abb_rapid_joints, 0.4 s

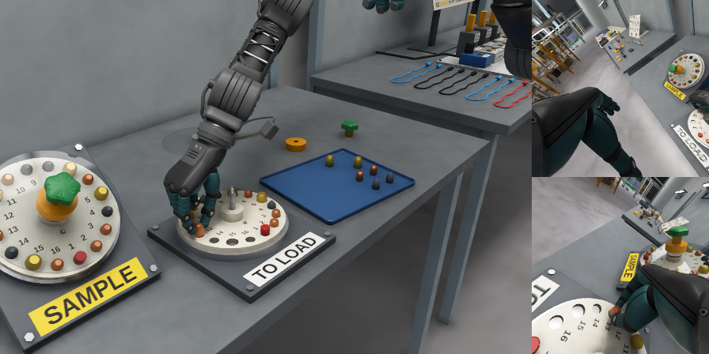R joints 28 18 -44 67 8 -49 42, 616 -160 61, 0 0 -100, 100 -2 0, 4, tips 16 33 124, 16 58 125, 7 45 62, -10 43 56. L joints 27 -7 -20 122 -11 -115 15, 499 94 436, 0 0 -100, -100 0 0, 96, tips 15 12 123, 21 -106 124, 4 -106 125, -13 -107 122. Torso joints 562. Base. Camera 1038 378 507, -65 -60 -47, -68 73 1
T_ROB_R: MoveAbsJ [28.0,18.0,-44.0,67.3,7.6,-49.0,42.4], vmax, fine, tool0;
T_ROB_R: g_MoveTo 3.9;
T_ROB_R: Set_thumb [15.6,33.0,124.0];
T_ROB_R: Set_index [16.4,58.5,125.4];
T_ROB_R: Set_middle [6.8,45.3,62.5];
T_ROB_R: Set_ring [-10.0,43.5,56.0];
T_ROB_L: MoveAbsJ [27.0,-6.9,-20.4,122.2,-10.9,-114.8,14.6], vmax, fine, tool0;
T_ROB_L: g_MoveTo 96.0;
T_ROB_L: Set_thumb [15.1,12.0,123.1];
T_ROB_L: Set_index [21.1,-105.7,124.2];
T_ROB_L: Set_middle [4.0,-106.2,125.3];
T_ROB_L: Set_ring [-12.5,-106.9,121.5];
Set_torso [561.9];
Set_base [0.0,0.0,0.0];

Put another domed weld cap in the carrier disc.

T_ROB_R: MoveAbsJ [28.0,17.6,-44.1,66.1,7.2,-48.1,42.5], vmax, fine, tool0;
T_ROB_R: g_MoveTo 0.0;
T_ROB_R: Set_thumb [17.1,44.1,120.9];
T_ROB_R: Set_index [17.5,46.7,121.2];
T_ROB_R: Set_middle [6.8,45.3,62.3];
T_ROB_R: Set_ring [-10.0,43.6,56.0];
